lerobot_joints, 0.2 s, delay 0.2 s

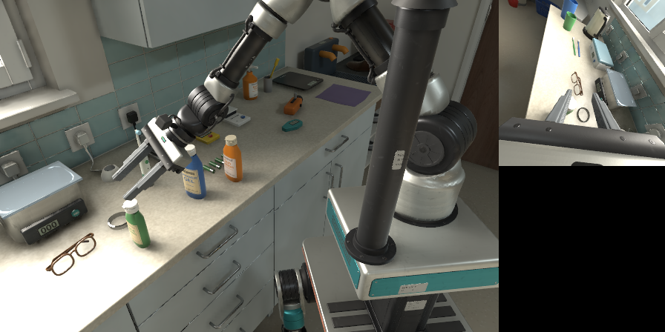R joints -43 38 29 111 113 17 -1, 158 634 188, -18 78 -60, 78 49 40, 50. Torso joints 290. Camera -518 377 678, 82 -5 -56, -8 -100 -4
{"j1.pos": -42.7, "j2.pos": 37.8, "j3.pos": 29.3, "j4.pos": 111.1, "j5.pos": 113.2, "j6.pos": 17.1, "j7.pos": -1.2, "grip.pos": 39, "t1.pos": 290.4}

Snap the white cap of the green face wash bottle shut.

{"j1.pos": -30.8, "j2.pos": 25.5, "j3.pos": 37.2, "j4.pos": 116.8, "j5.pos": 87.6, "j6.pos": 18.5, "j7.pos": 25.8, "grip.pos": 100, "t1.pos": 290.5}
